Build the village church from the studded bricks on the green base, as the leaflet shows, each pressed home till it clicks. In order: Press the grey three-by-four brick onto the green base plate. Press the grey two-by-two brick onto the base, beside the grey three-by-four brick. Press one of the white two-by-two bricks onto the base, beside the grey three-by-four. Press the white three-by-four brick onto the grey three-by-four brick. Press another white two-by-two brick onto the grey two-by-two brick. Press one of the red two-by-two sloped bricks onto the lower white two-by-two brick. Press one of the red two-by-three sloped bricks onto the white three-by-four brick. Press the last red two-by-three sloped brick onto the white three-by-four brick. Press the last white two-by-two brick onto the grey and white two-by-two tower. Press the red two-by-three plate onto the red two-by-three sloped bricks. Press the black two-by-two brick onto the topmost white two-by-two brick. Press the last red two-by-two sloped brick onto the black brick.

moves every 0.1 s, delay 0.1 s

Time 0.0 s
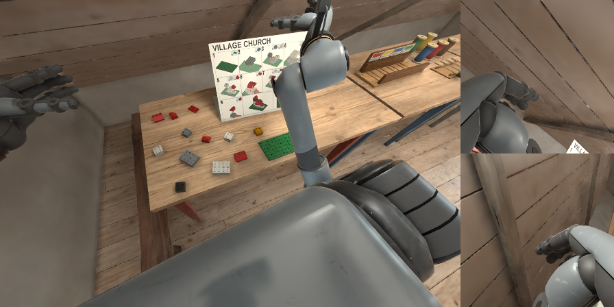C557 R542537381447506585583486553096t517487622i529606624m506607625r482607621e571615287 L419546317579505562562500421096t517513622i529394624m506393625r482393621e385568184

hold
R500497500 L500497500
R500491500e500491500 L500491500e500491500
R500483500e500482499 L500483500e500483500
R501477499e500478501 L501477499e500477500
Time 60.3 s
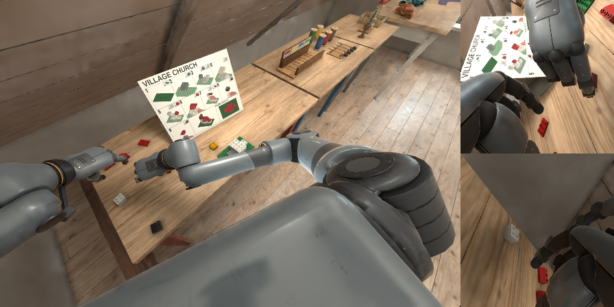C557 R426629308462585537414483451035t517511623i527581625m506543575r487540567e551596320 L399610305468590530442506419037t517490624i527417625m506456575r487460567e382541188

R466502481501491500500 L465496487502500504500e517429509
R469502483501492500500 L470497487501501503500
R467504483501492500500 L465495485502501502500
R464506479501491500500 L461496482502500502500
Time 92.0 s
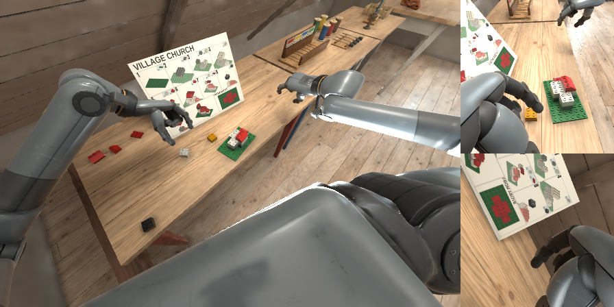C557 R561602386505585553422470555036t517510623i527582625m506543575r487541566e622547273 L462591328543585471456491411041t517493624i527415625m506456574r487460566e391582246

hold
hold
L490503499501494501500
L478505499501487502500t500498500i500503500
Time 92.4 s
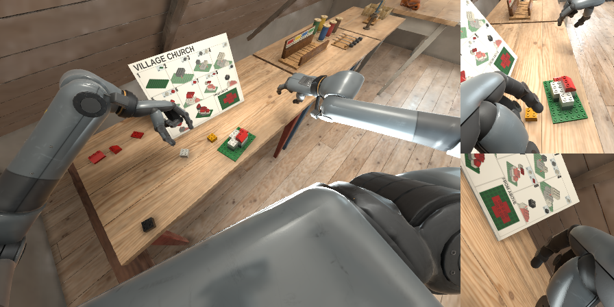C557 R561603386505585553422470555036t517510623i527582625m506543575r487541566e622547273 L460591328543586473459491409041t517493624i527415625m506456574r487460566e390583244

L467507498502479503500t500494500i499507500m500500498r500500498
L461509499502473504500t499500500i500501500m500500501r500500501
L460510498502469505500i500497500m500500501r500500501
L462509498501467506500t500502500
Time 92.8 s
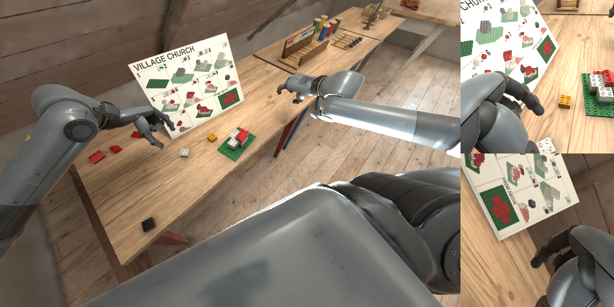C557 R561602386505585553422470555036t517510623i527582625m506543575r487541566e622547273 L445595328545589492497492400038t517491624i527417625m506456575r487460566e385583230

L465509499501467506500t500501500
L466509499500467507500
L467508499499467507500
L469508500498467506500
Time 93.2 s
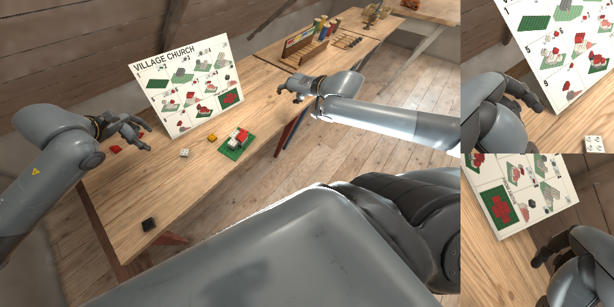C557 R561602386505585553422470555036t517510623i527582625m506543575r487541566e622547273 L429599328535593513546495412040t517492624i527415625m506456575r487460567e384584222

L470508501497466505500
L470508501497466506500
L470508501496467506500
L471508501495467505500
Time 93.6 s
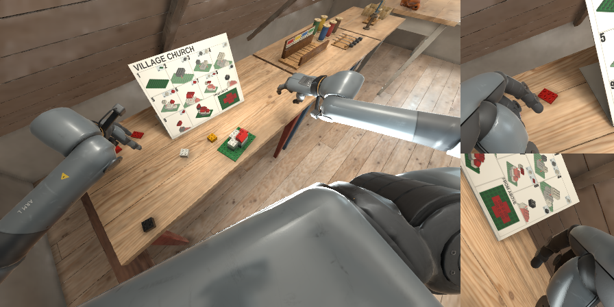C557 R561602386505585553422470555036t517510623i527582625m506543575r487541566e622547273 L415603328519596522584496446040t517492624i527415625m506456575r487460567e386586227

L471508501495466504500
L470508502494466503500
L471509503493467502500e504493528
L471510503493468502500e486459527
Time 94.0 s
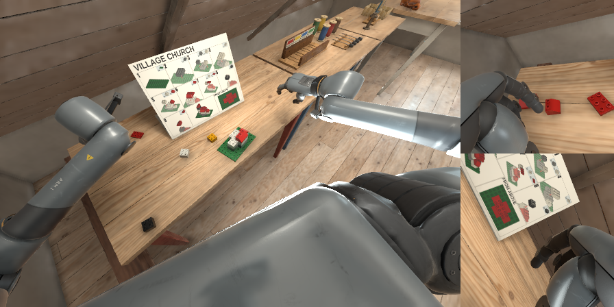C557 R561602386505585553422470555036t517510623i527582625m506543575r487541566e622547273 L401606329504598520600497494040t517492624i527415625m506456575r487460567e390586238

L468509502493467502500e479437526
L464507501493466501500e487440524
L464507501494466500500e498455525
L463509502495466499500e505469525
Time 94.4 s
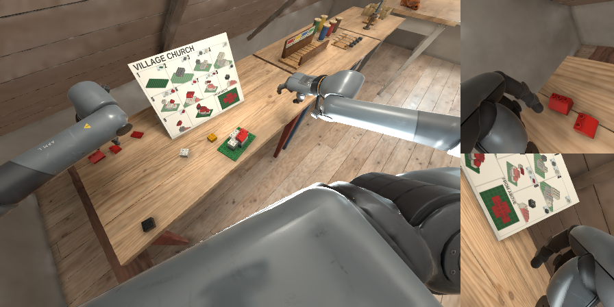C557 R561602386505585553422470555036t517510623i527582625m506543575r487541566e622547273 L386610329495599510590500543040t517492624i527415625m506456575r487460567e384562249

L462512502495467498500e510483525
L462515502495469497500e514492527
L468520501496473497500e515495524
L475521501497478498500e517500524
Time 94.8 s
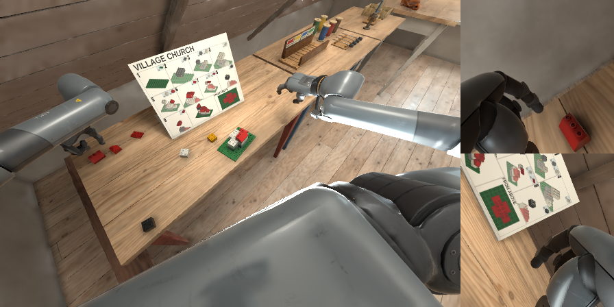C557 R561602386505585553422470555036t517510623i527582625m506543575r487541566e622547273 L371617329497600500560501580040t517492624i527415625m506456575r487460567e390557260

L485518501498486499500
L494513500500493500500
R500500499 L499508499
hold
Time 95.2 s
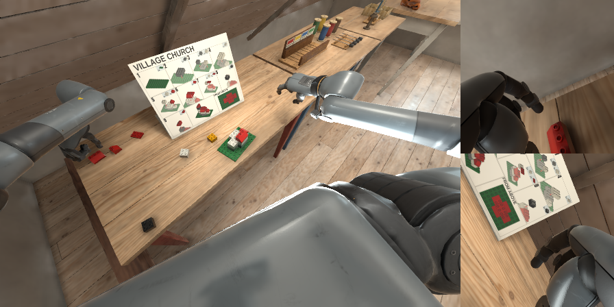C557 R561602386505585553422470555036t517510623i527582625m506543575r487541566e622547273 L367623329498600499548502587040t517492624i527415625m506456575r487460567e394560265

L500500500500500500500
hold
hold
L501504501
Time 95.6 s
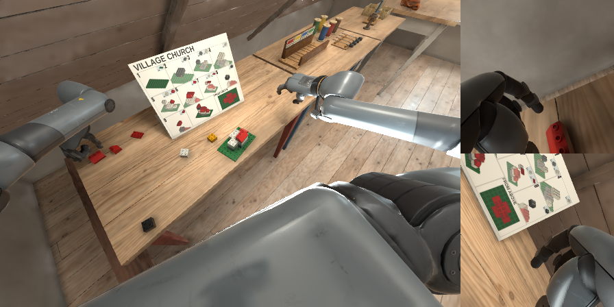C557 R561602386505585553422470555036t517510623i527582625m506543575r487541566e622547273 L367623329498600498548502588040t517492624i527415625m506456575r487460567e394560265

L501509502
L501512502
L501512501
L500508500
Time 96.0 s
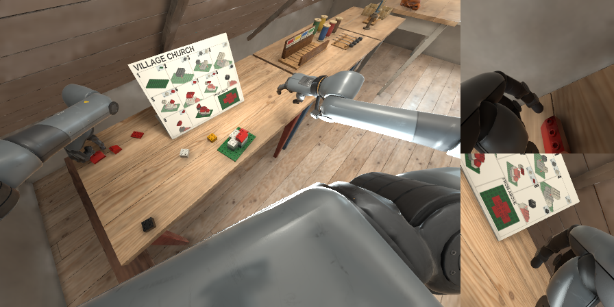C557 R561602386505585553422470555036t517510623i527582625m506543575r487541566e622547273 L367628330498600498548502588040t517492624i527415625m506456575r487460567e396562266

hold
hold
hold
L500502500t500496500i499505500
L501505500
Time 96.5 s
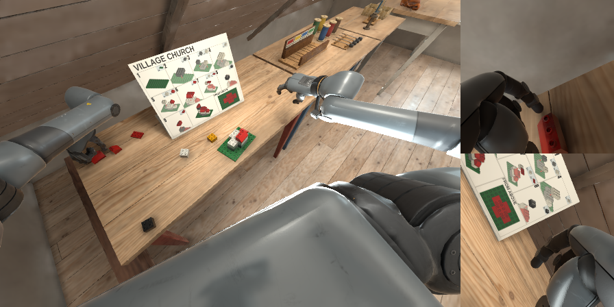C557 R561602386505585553422470555036t517510623i527582625m506543575r487541566e622547273 L367629330498600499548502588039t517492624i527416625m506456575r487460567e396563266

Li499505500
Lt500497500i499505500
Li499505500
Lt500498500i499505500
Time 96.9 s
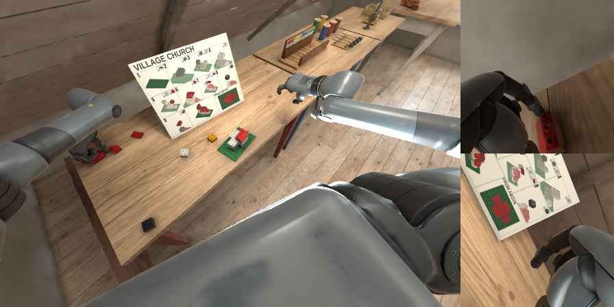C557 R561602386505585553422470555036t517510623i527582625m506543575r487541566e622547273 L367630330498600498548502587031t517487624i526423625m506456575r487460567e396563266

Lt500497500i499505500
Lt500496500i499506500
Lt501493500i500507499
Lt502479496i499520494m500500497r500500497
Lt503465491i497532488
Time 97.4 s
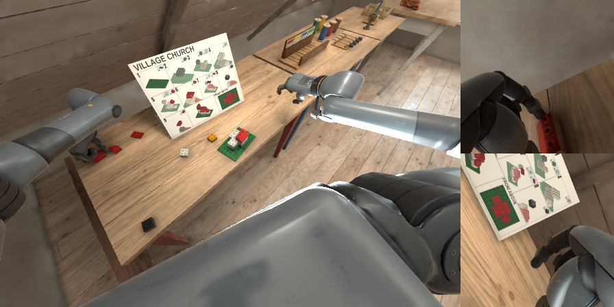C557 R561602386505585553422470555036t517510623i527582625m506543575r487541566e622547273 L367630330498600498548502587028t516486624i526427625m506456575r487460567e396563266

Lt504462489i497534486m500500497r500500497
L500499500t506461488i497536485m500500497r500500497
L500490500m500500497r500500497
L498480498i497537484m500500497r500500497
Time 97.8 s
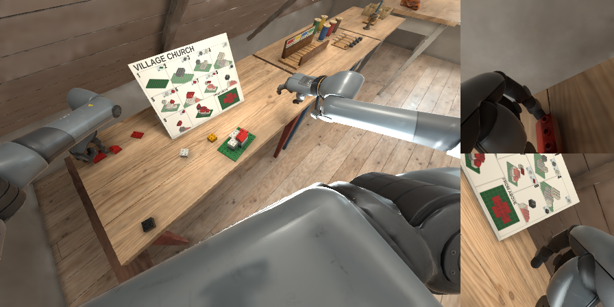C557 R561602386505585553422470555036t517510623i527582625m506543575r487541566e622547273 L367629330498600498548502587025t512484623i526428625m506456571r487460562e396562266

L493470489t510462488m500500497r500500497e483479486
L487466478e476466479
L479471465m500500497r500499497
L474480456
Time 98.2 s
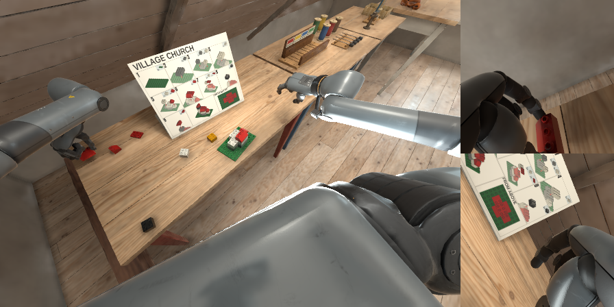C557 R561602386505585553422470555036t517510623i527582625m506543575r487541566e622547273 L363616324498600499549502587025t513484623i526428625m506456567r487460559e386551256

L471487451499499499500m500500497e480461460
L471489451m500499498r500499499e485459460
L472489451
L473491451499500499500
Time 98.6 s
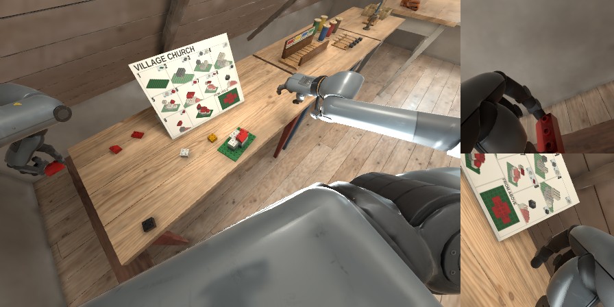C557 R561602386505585553422470555036t517510623i527582625m506543575r487541566e622547273 L351610303498600499548502588026t514484623i526428625m506455564r487458557e378539237

L471490452
L470490452
L471490452t510462488r500499500
L472490452
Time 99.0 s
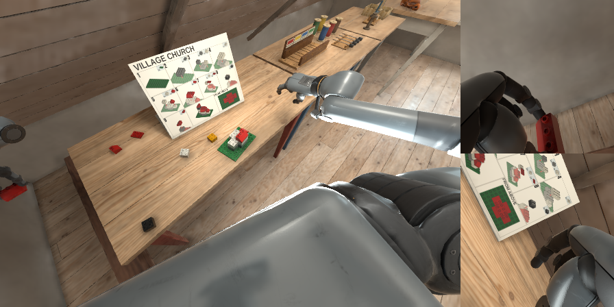C557 R561602386505585553422470555036t517510623i527582625m506543575r487541566e622547273 L338606281499600499548502588026t514484623i526428625m506455564r486458557e377534218

L472490453
L473490455
L477492461
L482493470
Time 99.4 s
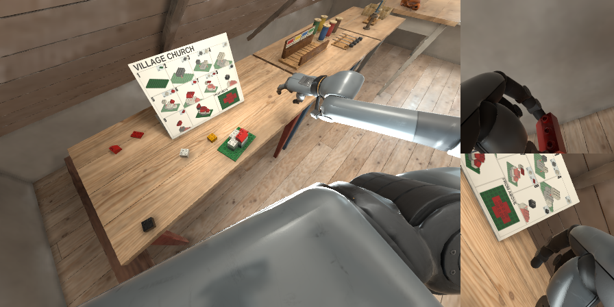C557 R561602386505585553422470555036t517510623i527582625m506543575r487541566e622547273 L326602261499600498548502588026t516484624i526428625m506455564r486457557e379531204

L488495480
L493497488
L496499494
hold
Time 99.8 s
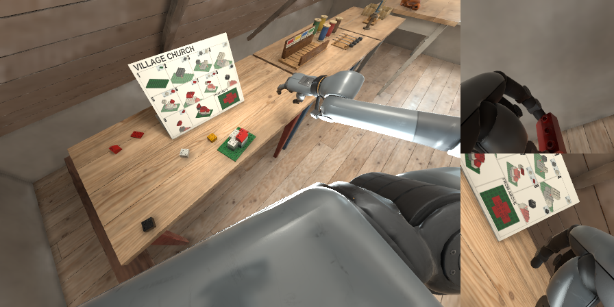C557 R561602386505585553422470555036t517510623i527582625m506543575r487541566e622547273 L321600253499600498548502588026t516484624i526428625m506455564r486457557e380530200

hold
hold
R500498500 L501497500
R500491500e500492500 L501491500e500489501
R500483500e500483500 L500483500e500480502
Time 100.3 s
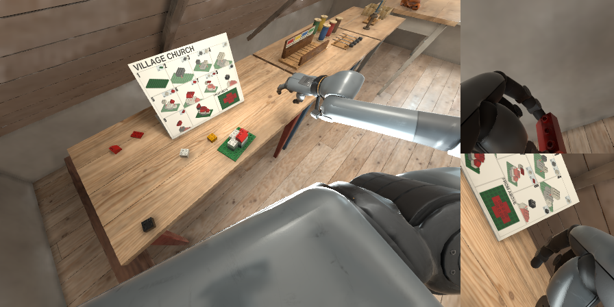C557 R561602386505585553422470555036t517510623i527582625m506543575r487541566e622546273 L321599252499600498548502588026t516484624i526428625m506455564r486457557e380528200

R501477500e500477500 L500477500e500478501
R501475500e500476500 L500475500e500480499
R500476500e500477500 L500477500e500479500
R500481499e500480500 L500481500e500479501
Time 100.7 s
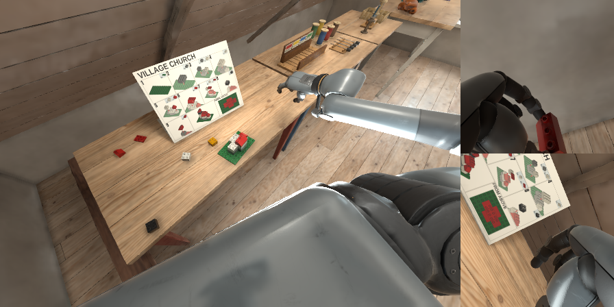C557 R561601386505585553422470555036t517510623i527582625m506543575r487540566e622545273 L321598252498600498548502588026t516484624i526428625m506455564r486457557e380528200

R500488500e500487500 L500488500e499483501
hold
R500500500
hold
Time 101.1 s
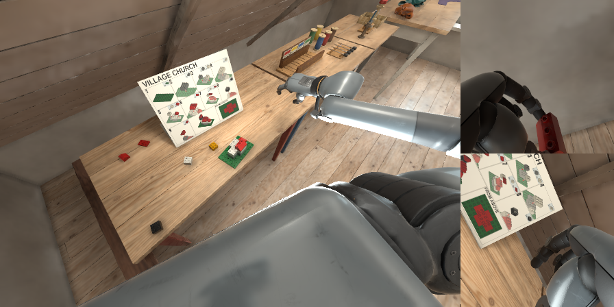C557 R561603386505585553422470555036t517510623i527582625m506543575r487541566e622548273 L321601252499600498548502588026t516484624i526428625m506455564r486457557e380530200

Lt509461488
hold
L501495501500501500500
L503486502500502500500
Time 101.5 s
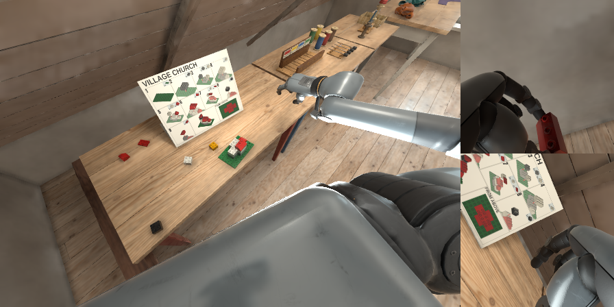C557 R561603386505585553422470555036t517510623i527582625m506543575r487540566e622548273 L321600252499600498548502588027t517484624i526428625m506455564r486457557e380529200

L512481507500505500500
L529484516500511500500
L542491524500515500500
L549500527500517499500
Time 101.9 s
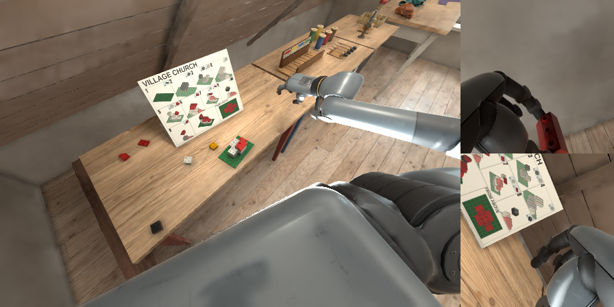C557 R561603386505585553422470555036t517510623i527582625m506543575r487541566e622548273 L330593258498600498559502581027t518484624i526428625m506455564r486457557e382527197

L551506528500519499500
L550509528500521499500
L550509529501522499500
L551509529501523499500
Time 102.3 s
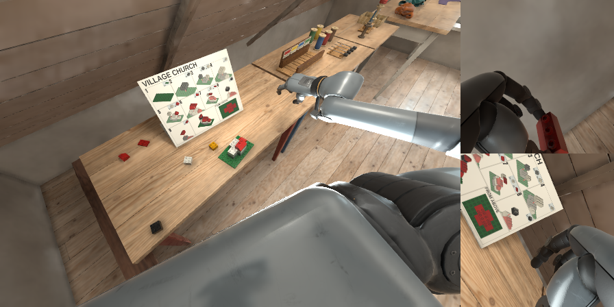C557 R561603386505585553422470555036t517510623i527582625m506543575r487541566e622548273 L352596270498600499580502560027t518484624i526428625m506455564r486457557e381528198

L551509529500524500500
L551508529500525500500e495502516
L544507525501523499500e497501516
L531505517501517499500
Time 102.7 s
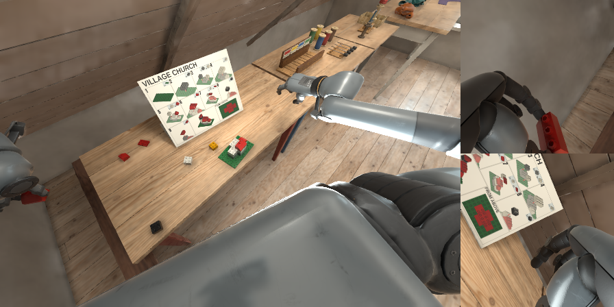C557 R561602386505585553422470555036t517510623i527582625m506543575r487540566e622547273 L374599283497600500596503526027t518484624i526428625m506455564r486457557e379529205

L521504511500511499500
L518503510500510499500t506461487
L518503511500510499500
L518503511500510500500e496515508
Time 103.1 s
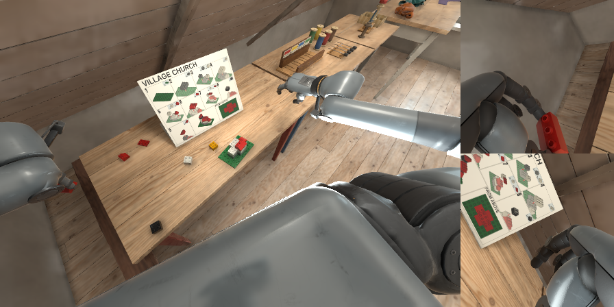C557 R561602386505585553422470555036t517510623i527582625m506543575r487540566e622547273 L385601289498600501600502508026t517484624i526428625m506455564r486457557e378530209

L517503510501509500500e494532504
L515503508501508499500e495539502
L513503507500507499500e497537504
L513502507500508500500e498532505
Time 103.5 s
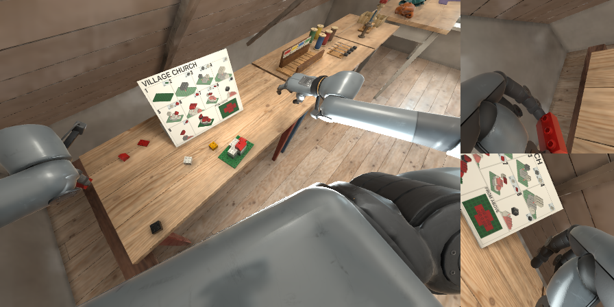C557 R561602386505585553422470555036t517510623i527582625m506543575r487541566e622547273 L392603293499600501600501494026t517484623i526428625m506455564r486457557e376545211

L514502508501508500500e500527506
L515502508501508500500e501524507
L515502509500508500500e501522509
L527504515500515500500e503528516
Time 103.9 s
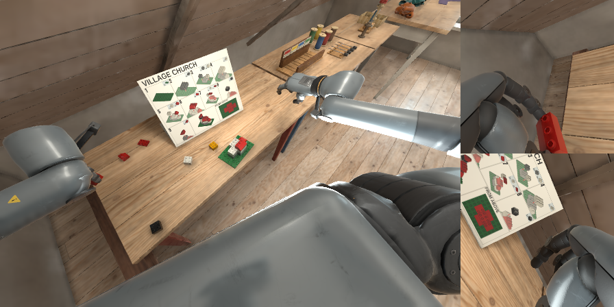C557 R561602386505585553422470555036t517510623i527582625m506543575r487541566e622547273 L398603297499600501598502482026t517484623i526428625m506455564r486457557e376556214

L541508523501523500500
L549509528501528500500
L551508529501529500500
L552509529500529499500
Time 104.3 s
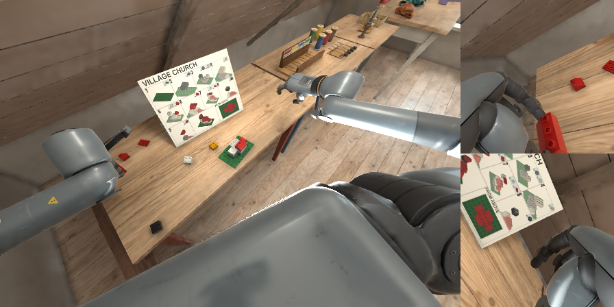C557 R561602386505585553422470555036t517510623i527582625m506543575r487540566e622547273 L416607307499600502586502449026t517484623i526428625m506455564r486457557e378567226

L551509529500529499500
L550508529501528499500
L551508529501528499500
L551509529500528500500
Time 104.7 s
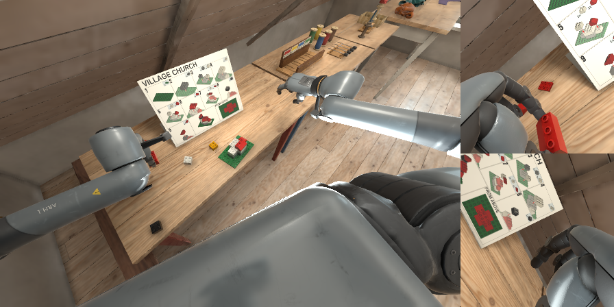C557 R561602386505585553422470555036t517510623i527582625m506543575r487541566e622547273 L438610320500600502557502418026t517484623i526428625m506455564r486457557e384573241

L551509529500527500500
L551509529501526499500e517503531
L550509529501526499500e519500531
L550509528500525499500e522500531
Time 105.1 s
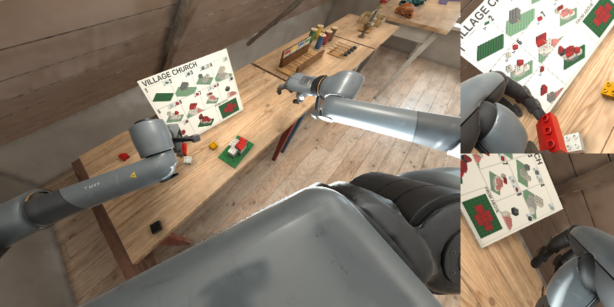C557 R561602386505585553422470555036t517510623i527582625m506543575r487541566e622547273 L461614333501600502520502402026t517484623i526428625m506455564r486457557e392575256

L550509529500524499500e525500531
L550509529500522499500e528499531
L550509529500521499500e531498530
L550511529501520499500e535498529
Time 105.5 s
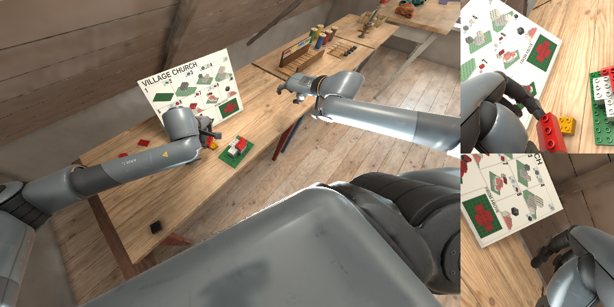C557 R561602386505585553422470555036t517510623i527582625m506543575r487541566e622547273 L483618345501600501485501401026t517484623i526428625m506455564r486457557e405574270

L548514528501518499500e537498526
L538519522500515499500
L526523516500511499500
L512521509501507499500
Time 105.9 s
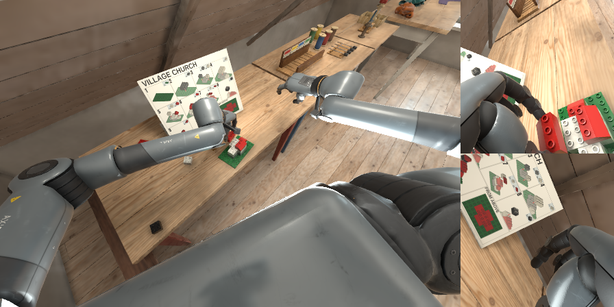C557 R561602386505585553422470555036t517510623i527582625m506543575r487540566e622547273 L502625356502600500460501408026t517484623i526428625m506455564r486457557e419575279

L503516503
L499509501t506461488
L499503500500500499500
hold
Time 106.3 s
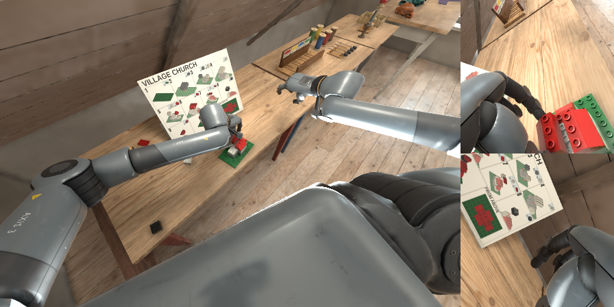C557 R561602386505585553422470555036t517510623i527582625m506543575r487540566e622547273 L504631358502600501456502410026t516484623i526428625m506455564r486457557e421576279

hold
L501501498
L502503495500499499500
L503503495
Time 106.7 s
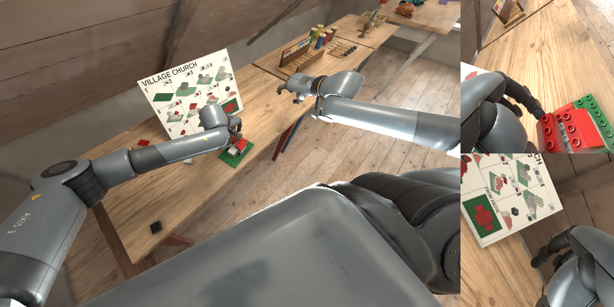C557 R561602386505585553422470555036t517510623i527582625m506543575r487541566e622547273 L504631357503600501456502410026t515484623i526428625m506455564r486457557e421577278

L502502496500499500500
L501502498
L500502499
L500502500
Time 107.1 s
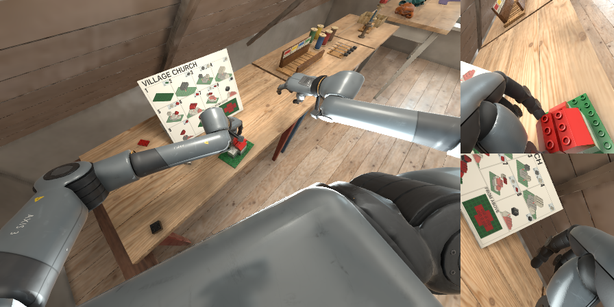C557 R561602386505585553422470555036t517510623i527582625m506543575r487540566e622547273 L505633356503600501457502410026t515484623i526428625m506455564r486457557e421578278

L500502500
hold
hold
L500503500
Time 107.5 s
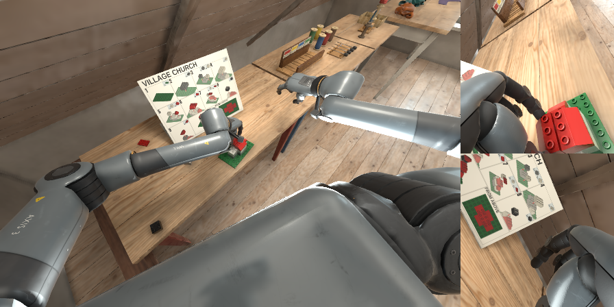C557 R561602386505585553422470555036t517510623i527582625m506543575r487541566e622547273 L505633356503600501457502410026t515484623i526428625m506455564r486457557e421578278

L500506500
L500508500
L500511500
L500513500
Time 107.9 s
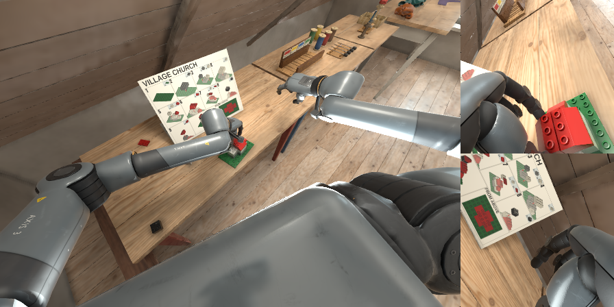C557 R561602386505585553422470555036t517510623i527582625m506543575r487541566e622547274 L505634356504600501457503410026t515484623i526428625m506455564r486457557e422579279

L500513500
Lt505461488
L499512500499500500500
hold
hold
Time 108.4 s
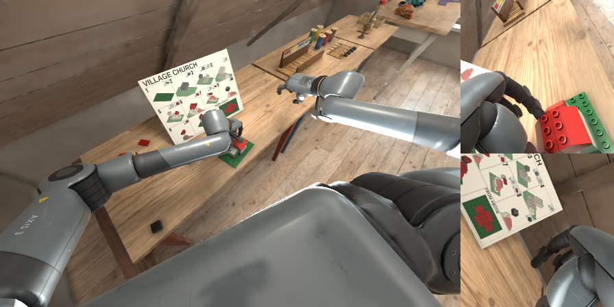C557 R561602386505585553422470555036t517510623i527582625m506543575r487541566e622547274 L505634357504600501458503410026t514484623i526429625m506455564r486457557e422579279

L499507500t503480497i499519495
L499504500t501500500i500501500
L499502500t500501500i500499500
L499500500t500501500i500499500
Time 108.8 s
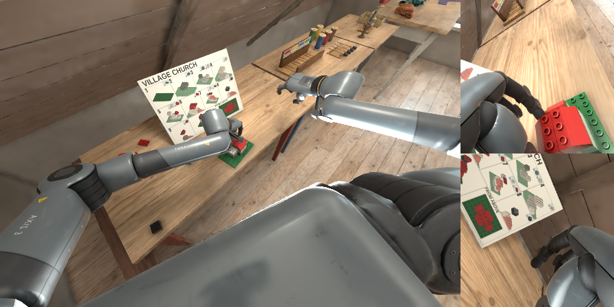C557 R561602386505585553422470555036t517510623i527582625m506543575r487540566e622547273 L505634356504600500458502409029t514487623i526427625m506455564r486457557e422579278

L500498499t500501500i500499500
L500496500t500502500i500498500
L500487500t501506500i501492500m500501504r500502504e496491503
L496479499501502500500t502507500i501489500m500500506r500502506
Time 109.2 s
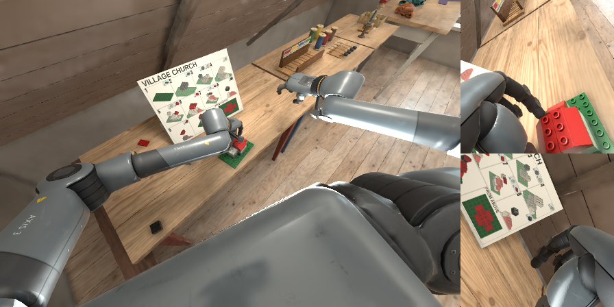C557 R561602386505585553422470555036t517510623i527582625m506543575r487541566e622547273 L505631356504600501457502410034t514489623i526423625m506455565r486457557e421577278

L481478493502509502500t502505500m500500506r500502507
L464483486504517505500t501501500m500500506r500501505
L452493481507524506500t501499500i500499500m500501505r500501504
L446504479508529506500m500501504e452476472
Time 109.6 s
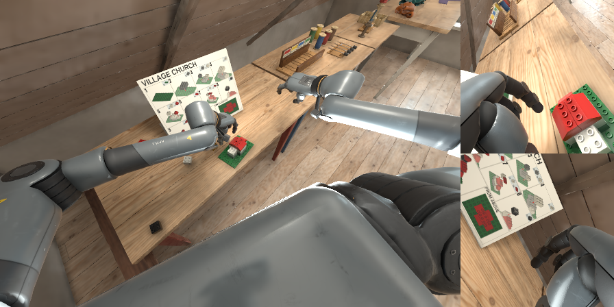C557 R561602386504585553422470555036t517510623i527582625m506543575r487540566e622547273 L492624351498600508437505422042t516493623i527415625m506456573r487460565e406570273

L445510478509531506500
L446511479510531505500
L451512481509527503500
L456512483508524502500e480466481
